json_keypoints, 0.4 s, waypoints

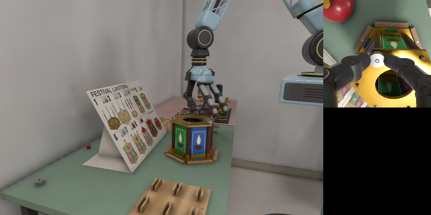R 466 242 168, 0 0 -100, -96 29 0, 19, tips 0 -22 175, 30 117 163, 0 20 178, -30 116 165. Camera 108 1027 357, 55 -81 -21, -83 -57 0
{"arm": {"points": [466.2, 242.0, 287.6, 484.8, 235.9, 167.7, 447.8, 247.3, 167.6], "thumb": [0.0, -21.9, 175.3], "index": [30.3, 116.9, 163.2], "middle": [0.0, 20.1, 177.7], "ring": [-30.3, 115.7, 164.7]}}

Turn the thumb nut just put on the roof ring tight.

{"arm": {"points": [466.8, 242.4, 288.4, 471.9, 232.0, 168.4, 462.5, 252.5, 168.3], "thumb": [0.0, -15.4, 173.1], "index": [30.3, 104.2, 171.6], "middle": [0.0, 9.1, 173.7], "ring": [-30.3, 108.5, 170.0]}}
